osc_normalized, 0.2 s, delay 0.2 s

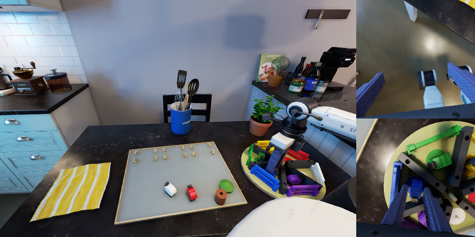R 177 -602 68, 0 0 -100, -18 -98 0, 31. L 396 194 200, 0 0 -100, 0 -100 0, 128. Base. Head -42 31. Camera 137 -60 526, 64 -57 -51, -67 -74 0

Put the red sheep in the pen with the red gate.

[0.115, 0.214, 0.058, 0.006, 0.008, -0.011, 0.40, 0.000, 0.000, 0.000, 0.000, 0.000, 0.000, -1.00, 0.000, 0.000, 0.000, 0.000, 0.000]
